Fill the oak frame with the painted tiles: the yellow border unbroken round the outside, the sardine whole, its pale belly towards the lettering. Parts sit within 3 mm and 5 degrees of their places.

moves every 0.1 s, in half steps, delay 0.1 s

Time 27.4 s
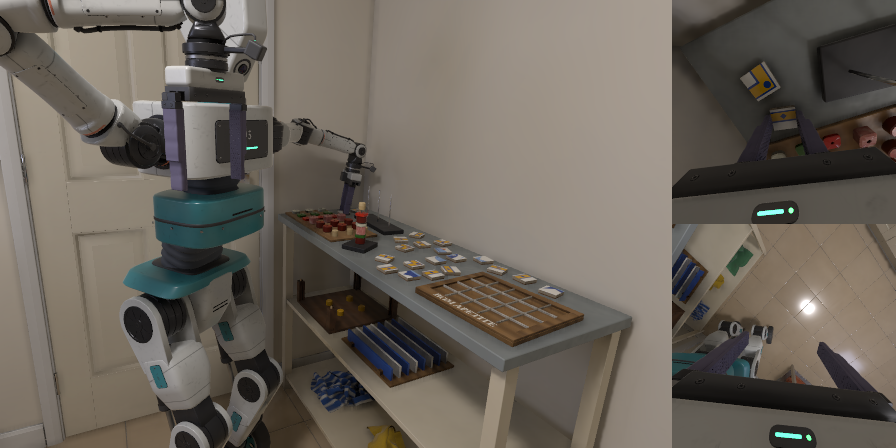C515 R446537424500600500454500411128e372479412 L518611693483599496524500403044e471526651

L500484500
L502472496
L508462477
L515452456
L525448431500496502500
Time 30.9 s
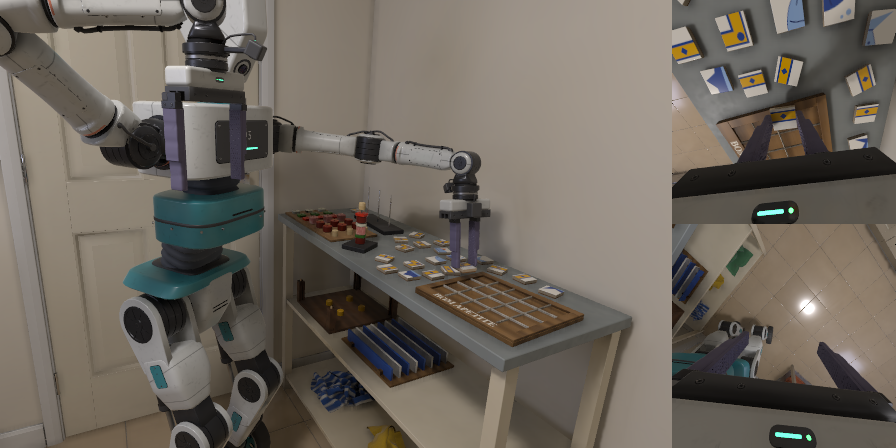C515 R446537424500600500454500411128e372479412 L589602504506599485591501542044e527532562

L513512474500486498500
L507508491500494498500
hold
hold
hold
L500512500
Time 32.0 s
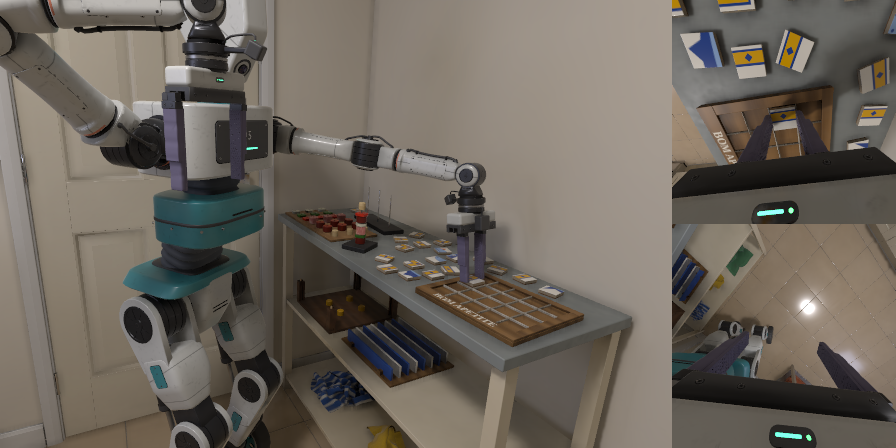C515 R446537424500600500454500411128e372479412 L591608501508599485588500548044e524535554

L500500502
hold
hold
L500498498
L500486498
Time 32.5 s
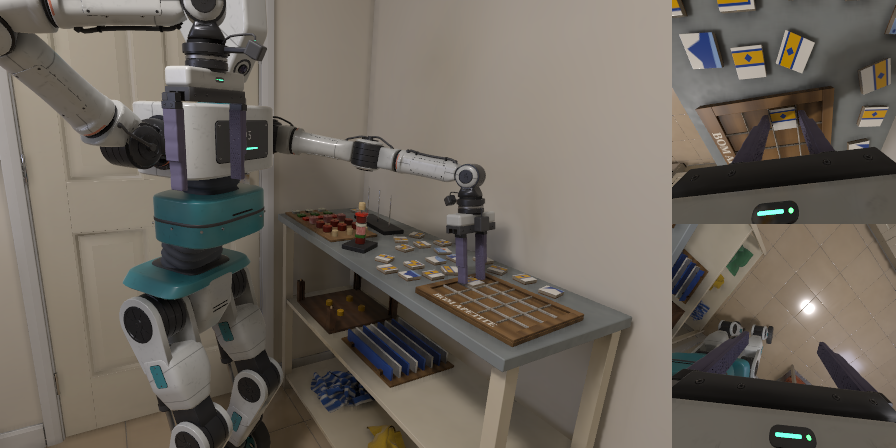C515 R446537424500600500454500411128e372479412 L591609501508599485588500548054e524535555

L498472504
L497464528
L492464557502498502500
L487466590
L482470613502498502500e510482630
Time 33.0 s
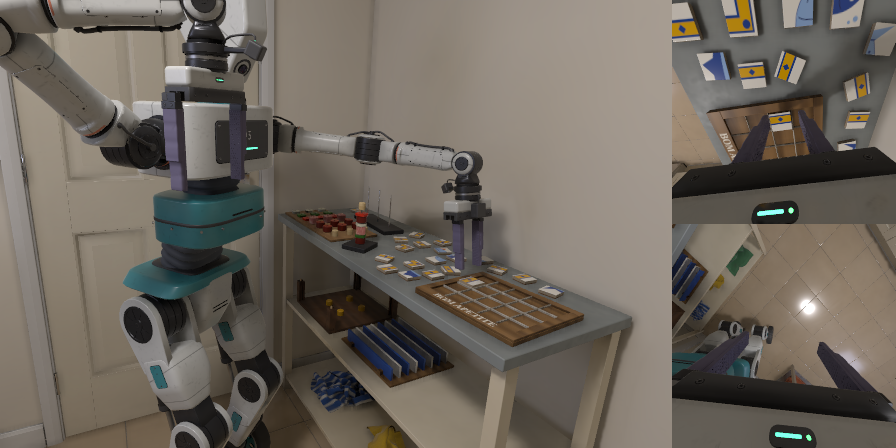C515 R446537424500600500454500411128e372479412 L590600509508599486587499549054e527532565

L479472623504498504500
L477472621505498506500
L477470621504498504500
L477472623504498504500
L475472621505498506500
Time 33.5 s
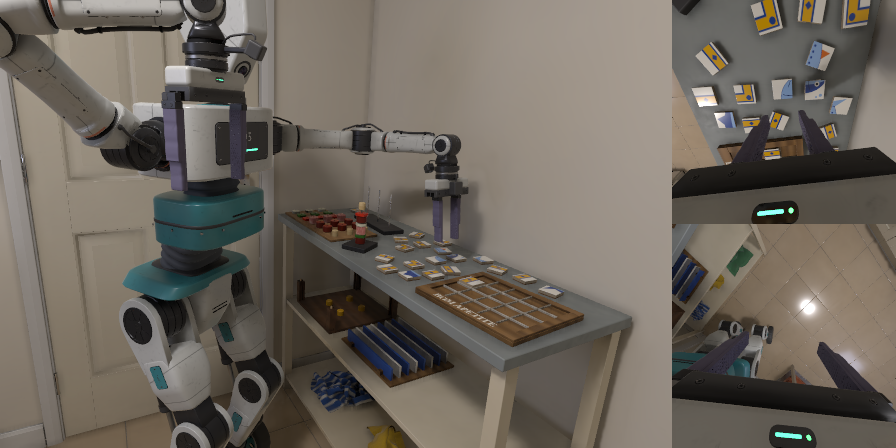C515 R446537424500600500454500411128e372480412 L583592543507599490586499551054e525529599

L474472619505498506500e461486585
L475472621504498504500e456484579
L473472622504498504500e453488573
L470472620504496504500
L472470618504496504500
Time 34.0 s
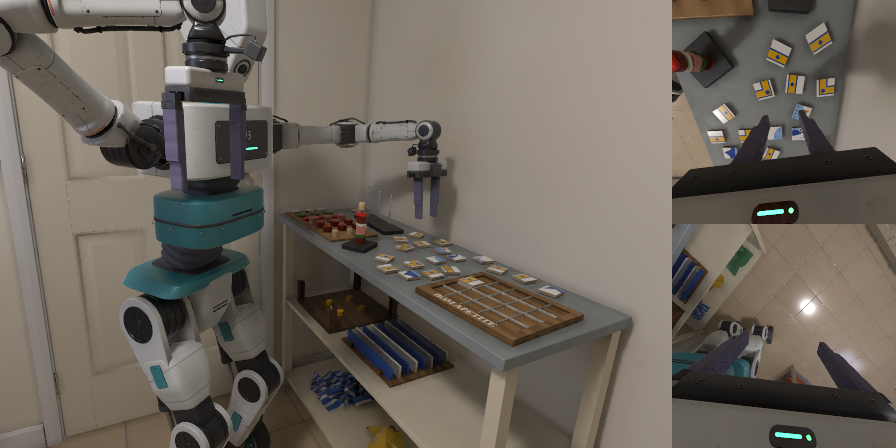C515 R446537424500600500454500411128e372479412 L574584580505600494585499553054e510525627

L470470618504498504500
L470472620504498504500
L470472620504498504500
L468472618504498504500
L466472618504498504500
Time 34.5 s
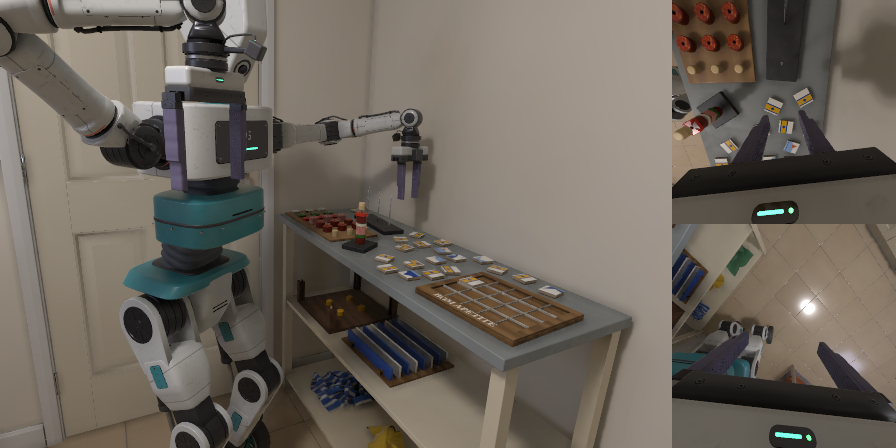C515 R446537424500600500454500411128e372479412 L567576610502600497584500555054e498525638

L466474618504498504500
L464484618504496504500
L462494619506496503500
L463498621506498503500
L463500621504498504500
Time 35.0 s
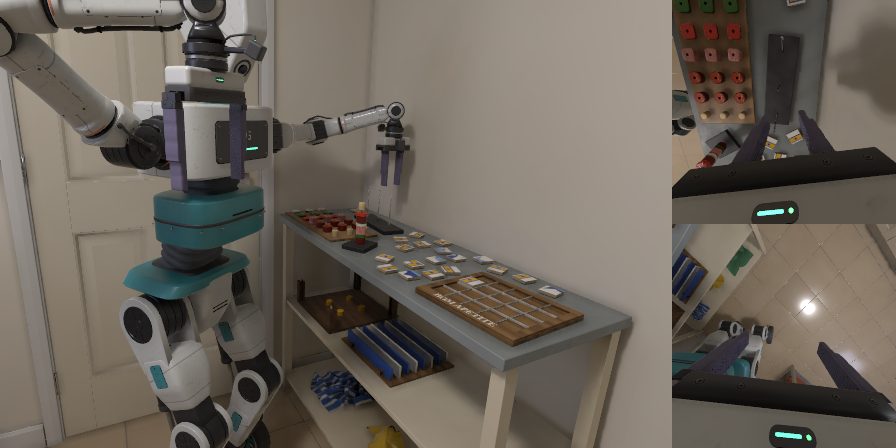C515 R446537424500600500454500411128e372479412 L556571644500600500582500557054e485525646

L460500619504498502500
L458502619506498501500
L460506617506498503500e489504507
L461518611504498504500e496504504
L468552592504498502500e490504505
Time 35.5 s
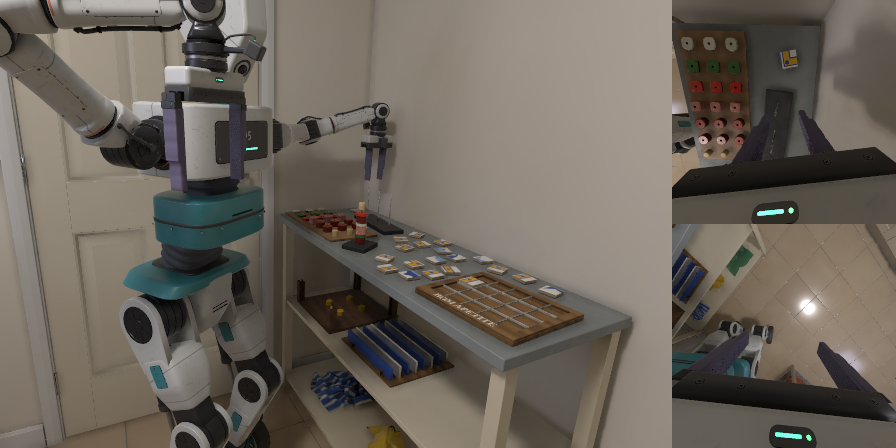C515 R446537424500600500454500411128e372479412 L544573676497600503581501558054e479526649

L476588575506498501500e487506507
Re500502500 L477604567e494508503
L476604563502498502500
L480590554502498500500
L485572546
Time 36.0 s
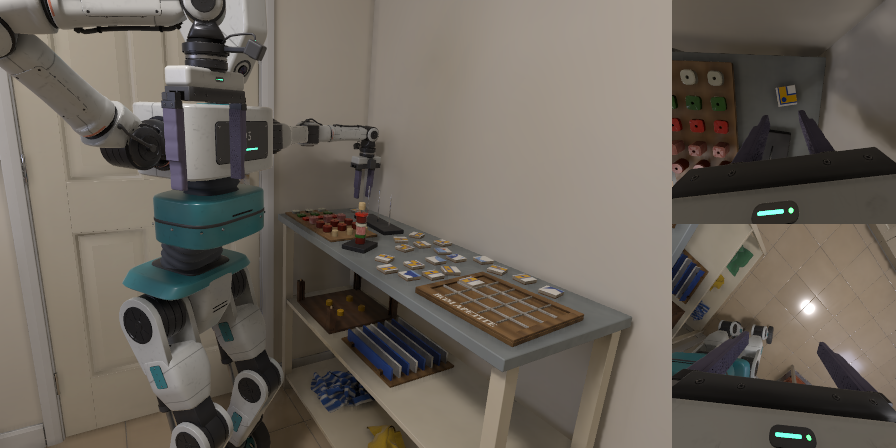C515 R446537424500600500454500411128e372479412 L536597696494600505580501560054e478528649

L489548531502500500500
L494526519
L497512510502500500500
hold
hold
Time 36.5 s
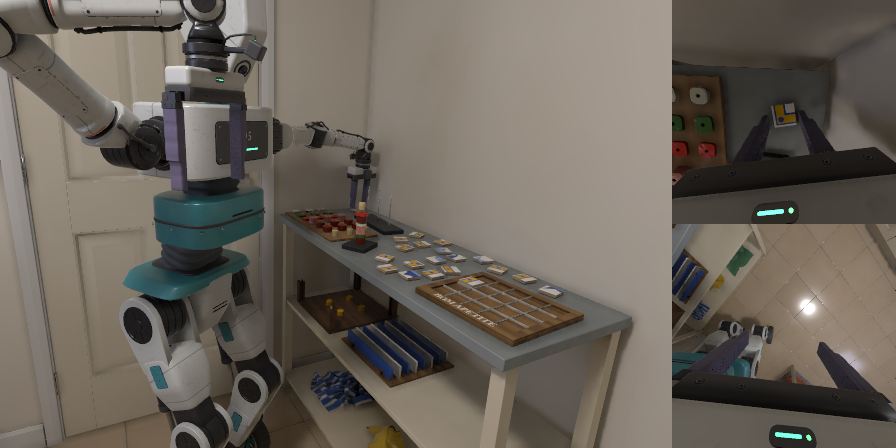C515 R446537424500600500454500411128e372479412 L534607703495600507580500560054e484529646

hold
L500512500
L500522500
L500520502
L498514502500500500486
hold
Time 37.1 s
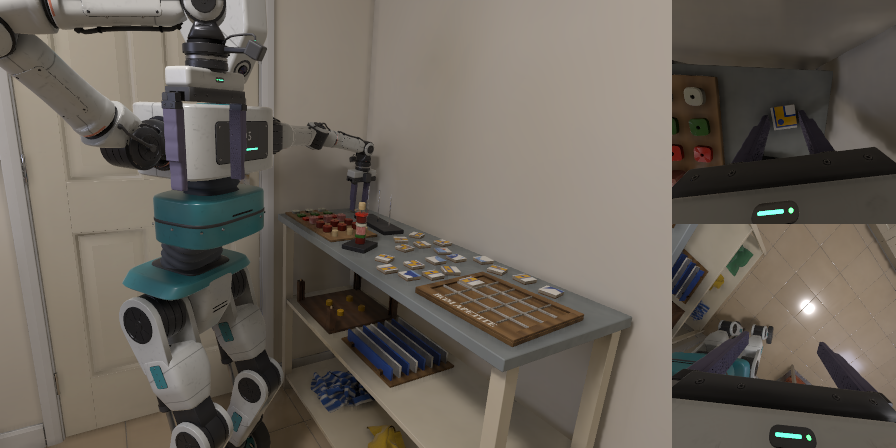C515 R446537424500600500454500411128e372479412 L534611703495600507580500560054e485529646

L500502500
hold
hold
hold
L500498500500500500494
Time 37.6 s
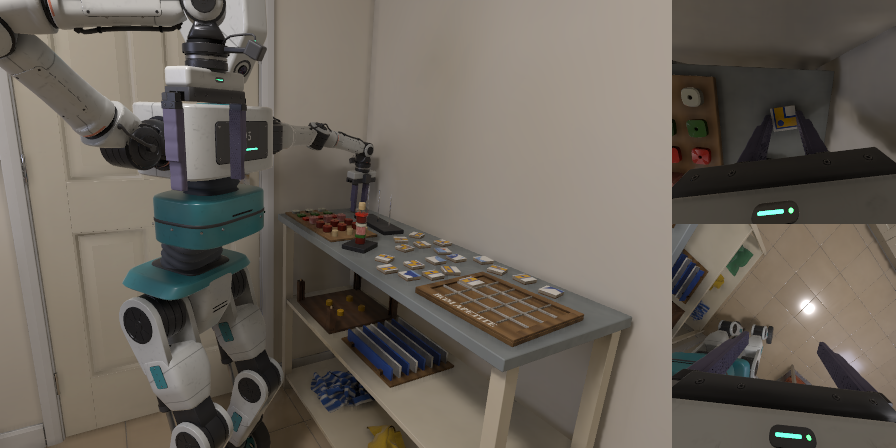C515 R446537424500600500454500411128e372479412 L534611703495600507580500560044e486529645

L500486500
L500472496
L502456480500504500500
L504440465500508500500
L509416453500510500500
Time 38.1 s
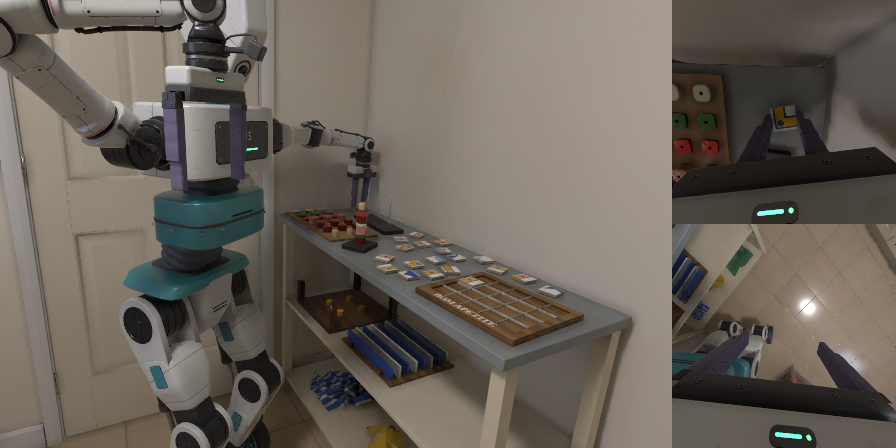C515 R446537424500600500454500411128e372479412 L534604700495600507581500558044e481528648

L508398443500514502500e465496510
L509392437500514502500e479500506
L509394433498514500500
L511404428498516502500
L512418420498518502500
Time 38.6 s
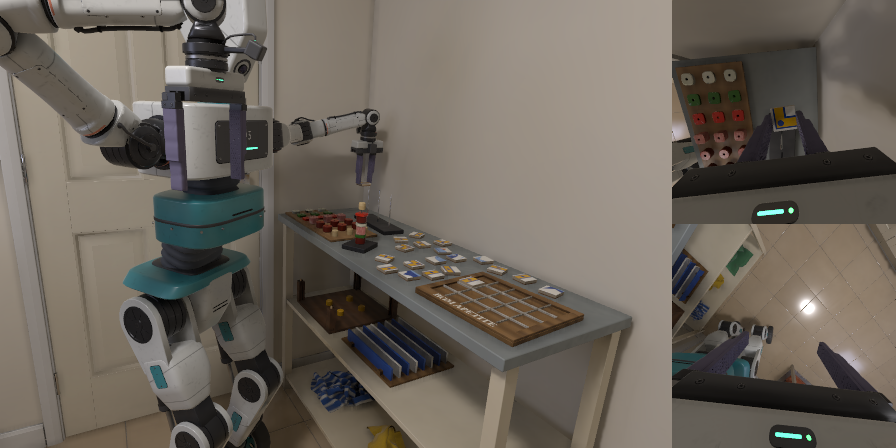C515 R446537424500600500454500411128e372479412 L537573682497600509589499546044e472527651

Re498500500 L515452398498524502500e502488500
L519486379498528502500e494478501
L519502373498528502500e502480498
L521506371496530502500
L518506369496530502500
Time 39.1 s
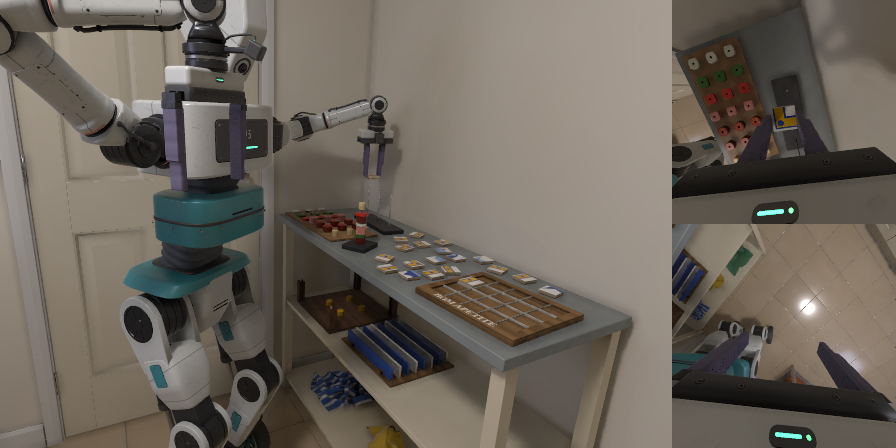C515 R446537424500600500454500411128e372478412 L542566655498599510597499526044e471523651

L518504369496530502500
L518506369496530502500
L519510371496528502500
L519520375498528500500
L519528377498528500500
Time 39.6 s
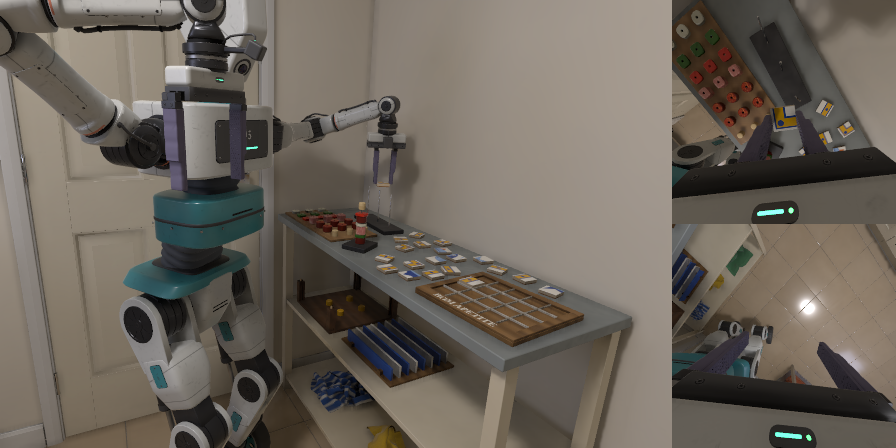C515 R446537424500600500454500411128e372479412 L548568616501600510600500495044e486524645

L517532378498528500500
L517532379498528500500
L518532381498528500500
L519534379498528500500e566510443
L520532381500528500500e565508435
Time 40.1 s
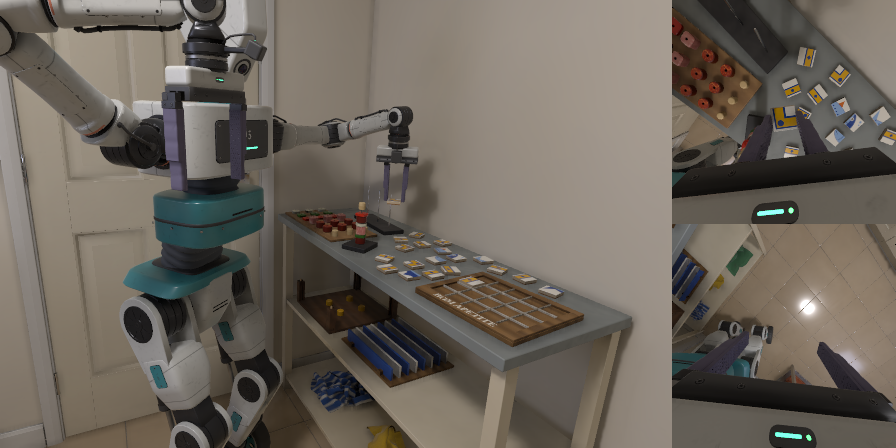C515 R446537424500600500454500411128e372479412 L554578582502600509595501469044e505528632

L520530381500526500500
L518532381498526500500
L518534381498528498500
L520532381498528498500
L520532381498528498500
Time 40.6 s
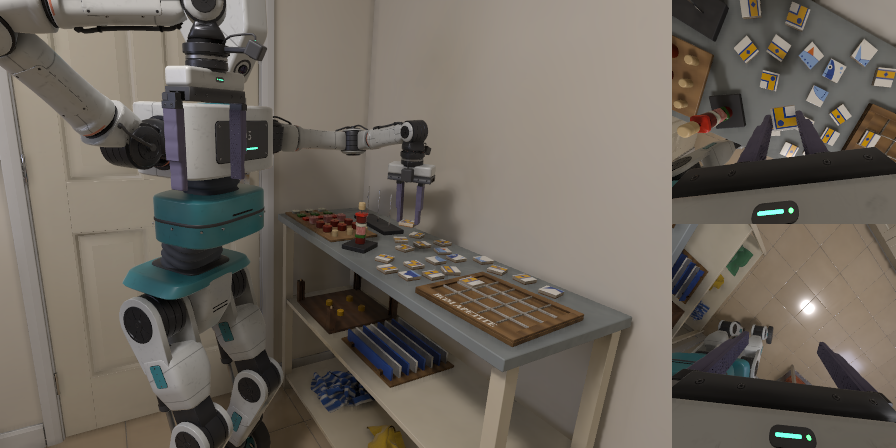C515 R446537424500600500454500411128e372479412 L559586552504600508585501447044e518531614

L519532379500528498500e534508400
L518532381500528500500e525508397
L520530381498526498500e519508391
L520532381498526498500e508508390
L520532381498528498500e500506385
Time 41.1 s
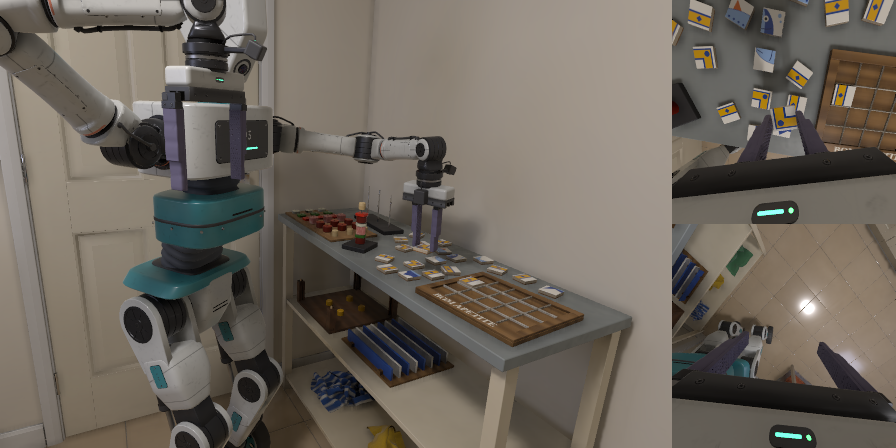C515 R446537424500600500454500411128e372479412 L564595519506600507568501427044e527534585

L520532383498528498500
L519528397498524498500
L515524418500518498500
L510520447500512496500
L507514471498508496500
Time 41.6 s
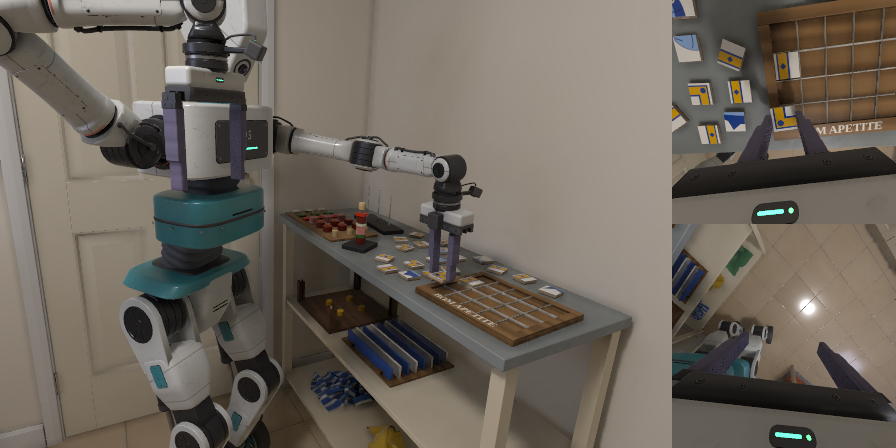C515 R446537424500600500454500411128e372479412 L569603491507600505550501414044e524535552

L505508489
hold
hold
hold
L500512502
L502522502
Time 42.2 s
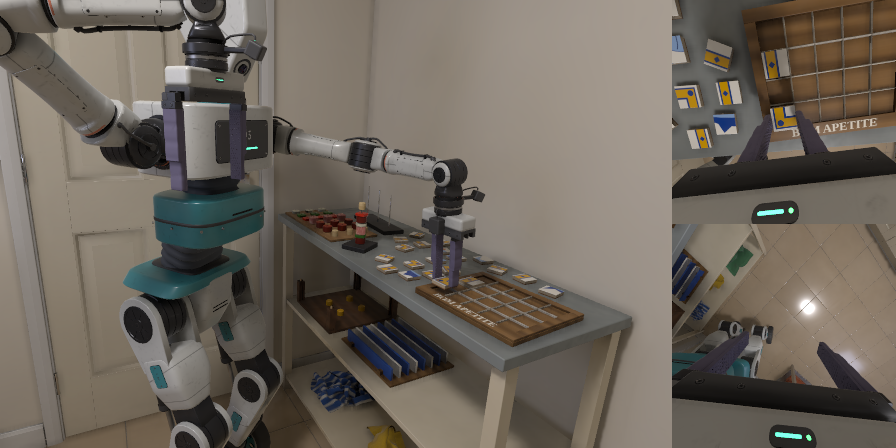C515 R446537424500600500454500411128e372479412 L570605489508600504548500412044e522536548

L502522500
L500514498500500500510
L502508500
hold
hold
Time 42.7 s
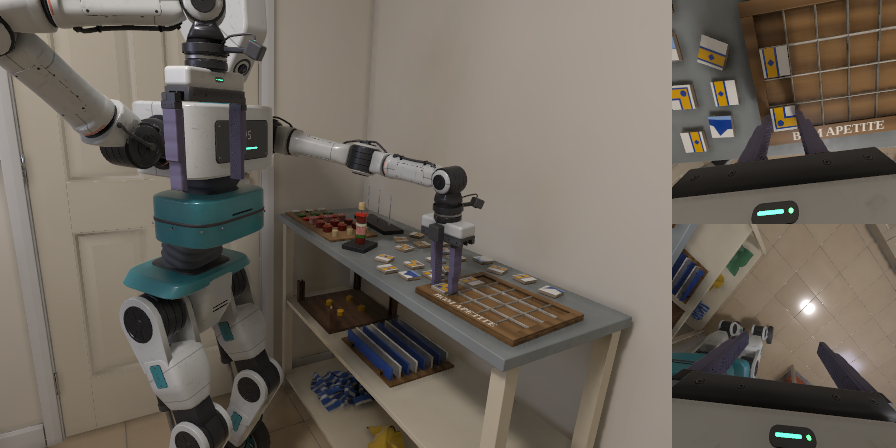C515 R446537424500600500454500411128e372479412 L570609489508600504548500413054e521538547

L500496500
L500484500
L500472504
L501466524
L501468548500502502500
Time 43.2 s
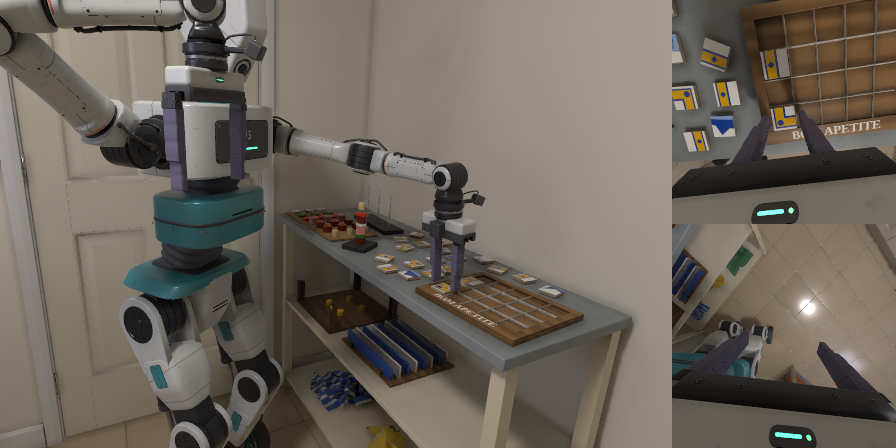C515 R446537424500600500454500411128e372479412 L570606489508600504548500413054e522537548

L502478578498502504500
L503486602498502504500
L502490612498504504500
L502492610499504506500
L502490610499502506500
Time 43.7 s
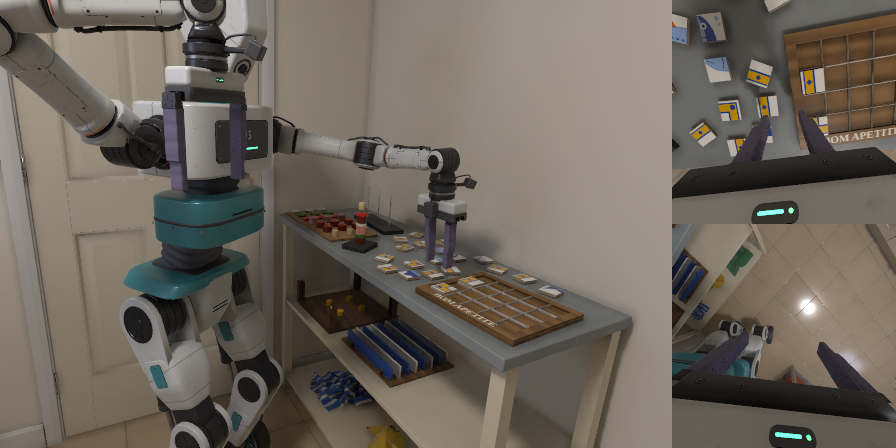C515 R446537424500600500454500411128e372479412 L570600512506600503546499411054e527537574

L502492610499502506500e490492598
L502490610499502506500
L503490608498502504500
L502492594500502504500
L502492576500502504500
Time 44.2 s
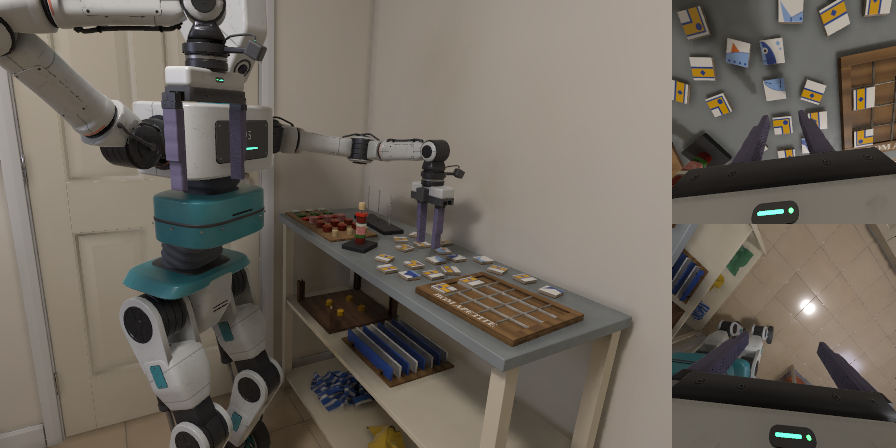C515 R446537424500600500454500411128e372479412 L571597543502600500544499410054e523536602

L502496552500502504500
L499498530
L499500514
hold
hold
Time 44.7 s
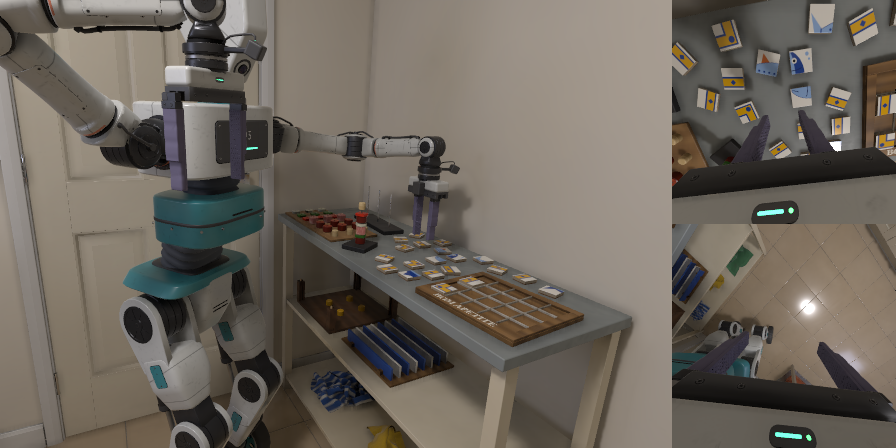C515 R446537424500600500454500411128e372479412 L570596556500600500543500410054e520535610

B500500499
B500500491
B500500478
R498500498 L500498496 B500500462
B500500449
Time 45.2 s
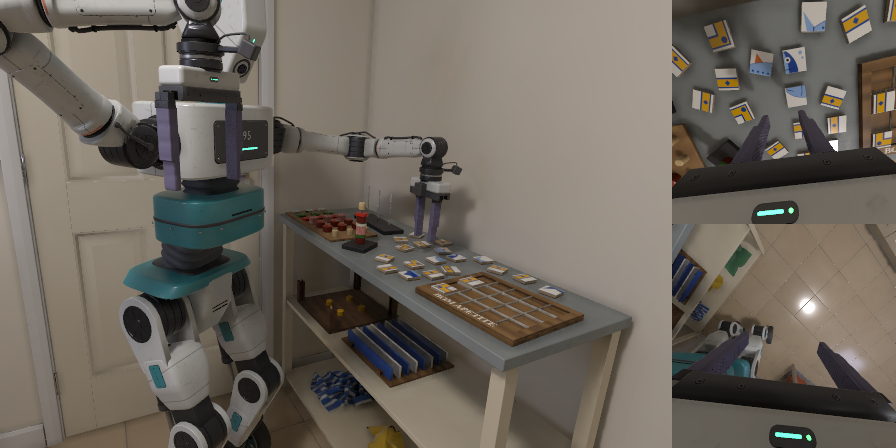C515 R443537423500600500452500413128e369479413 L571596551500600500540500408054e522535607

B500500439
R498500500 L502500498 B500500434
B500500432
B500500434
B500500440
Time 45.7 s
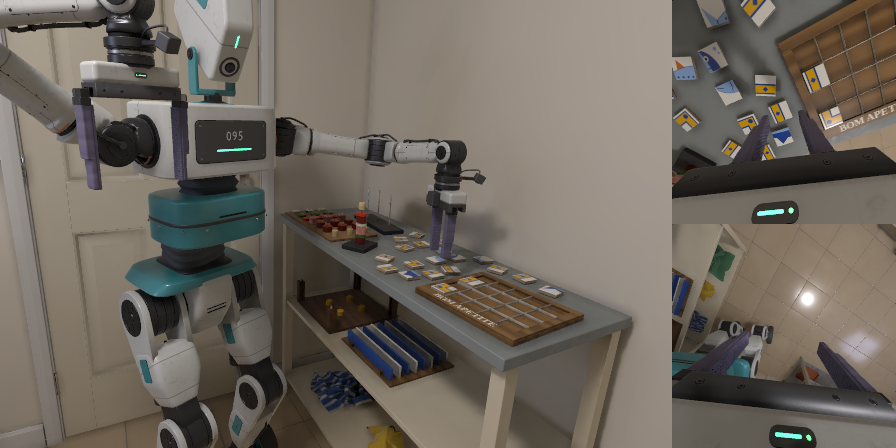C515 R417537418500600500433500426128e343479427 L572596512500600500518500402054e538535578

L500500502 B500500450
B500500463
R502500500 B500500478
L500500504 B501500492
R504500500 B507500500
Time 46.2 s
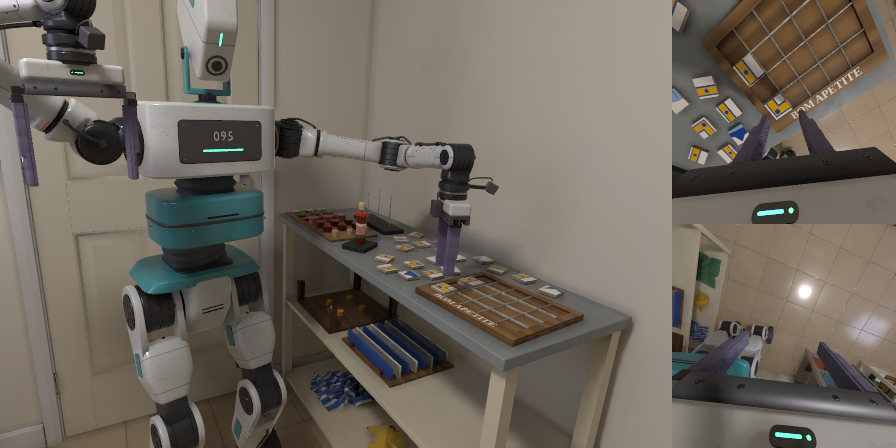C515 R398537419501600500421500439128e326479440 L567596485500600501501501400054e544535556

L502502502 B516500502
B526500501
B536500500
B544500500
B551500500
